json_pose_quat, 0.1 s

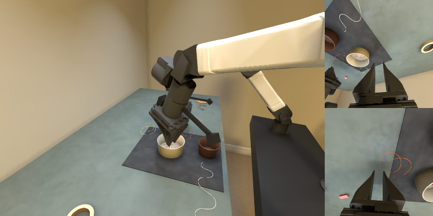R 481 -210 858, 10 1 -99, -16 99 -1, 23. L 429 141 972, 36 -12 -92, 31 95 -1, 22. Camera 292 489 1260, 40 -81 -42, -90 -44 1
{"right": {"position": [0.481, -0.210, 0.858], "rotation": [0.050, -0.079, 0.996, 0.001], "gripper": 0.023}, "left": {"position": [0.429, 0.141, 0.972], "rotation": [0.193, 0.152, 0.969, -0.034], "gripper": 0.022}}

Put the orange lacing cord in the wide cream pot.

{"right": {"position": [0.482, -0.209, 0.852], "rotation": [0.045, -0.083, 0.996, 0.001]}, "left": {"position": [0.416, 0.178, 0.981], "rotation": [0.201, 0.115, 0.972, -0.027]}}
